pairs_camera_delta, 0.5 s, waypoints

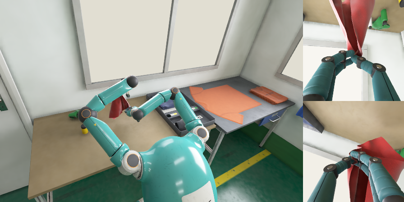R -170 67 1241, -35 -9 93, -80 55 -25, 0, tips 0 -4 145, 12 1 146, -12 4 147. L -231 -95 1122, -51 7 86, -82 26 -51, 0, tips 0 3 141, 12 -6 144, -12 -7 145. Base. Camera 1727, 8 -83 -55

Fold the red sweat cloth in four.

R: position x=+41 y=-11 z=+5 rotation rx=+2.3 ry=-0.5 rz=-15.4 thumb thumb_x=+0 thumb_y=+24 thumb_z=-15 index index_x=+0 index_y=-17 index_z=-10 middle middle_x=+0 middle_y=-21 middle_z=-12 | L: position x=+4 y=+22 z=+0 rotation rx=-3.7 ry=+2.0 rz=-1.3 thumb thumb_x=+0 thumb_y=-13 thumb_z=-8 index index_x=+0 index_y=+13 index_z=-6 middle middle_x=+0 middle_y=+14 middle_z=-6 | base forward=+0 left=+0 turn_left=+0.0
